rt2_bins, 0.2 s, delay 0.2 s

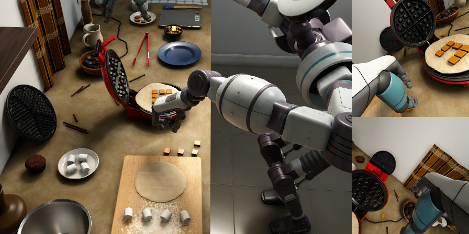R 798 -95 313, 0 0 -100, 100 0 0, 119, tips 21 -14 152, 30 130 154, 6 130 155. L 675 255 78, 3 -1 -100, -97 25 -3, 13, tips 22 -35 153, 23 -81 155, 9 -54 92. Camera 727 1212 999, -6 -74 -67, -100 9 0

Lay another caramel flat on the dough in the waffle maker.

0 128 128 128 128 128 128 0 128 128 128 128 128 128 128 128 128 129 136 117 128 129 126 228 128 128 128 128 128 128 128 128 128
